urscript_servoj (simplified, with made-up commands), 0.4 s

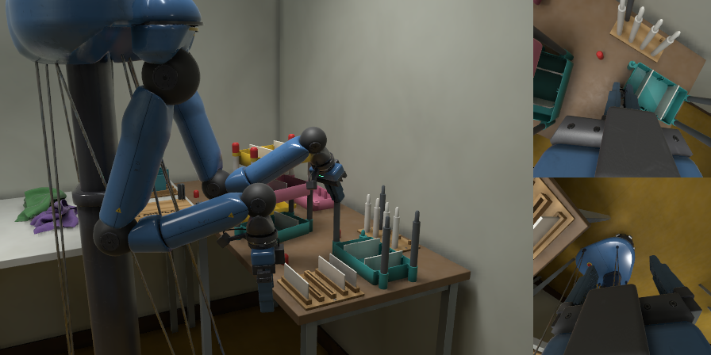R joints 10 -29 139 0 -106 0, 260 -249 97, 7 -1 -100, -17 -99 0, 94. L joints -22 12 112 -27 -104 46, 542 136 193, 44 30 -85, 57 -82 1, 10. Torso joints 697. Base. Camera 109 -1200 636, 15 95 -27, 99 -16 -1
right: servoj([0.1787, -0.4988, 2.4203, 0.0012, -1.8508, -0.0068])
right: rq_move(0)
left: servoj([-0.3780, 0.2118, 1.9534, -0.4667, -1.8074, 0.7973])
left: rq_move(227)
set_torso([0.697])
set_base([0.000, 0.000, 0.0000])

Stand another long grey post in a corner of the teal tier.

right: servoj([0.1795, -0.4988, 2.4252, 0.0016, -1.8553, -0.0074])
left: servoj([-0.3733, 0.2186, 1.9567, -0.4566, -1.8299, 0.7886])
left: rq_move(254)
set_base([0.000, 0.000, -0.0002])
